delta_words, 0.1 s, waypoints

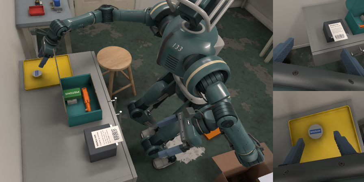R -398 810 858, -51 84 -18, -32 1 95, 69. L 154 649 363, -77 64 -6, 5 15 99, 110. Base. Camera 906, 8 76 65, 99 -11 0

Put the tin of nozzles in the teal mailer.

R left 11 near 16 tipleft 1 L down 1 B500500500
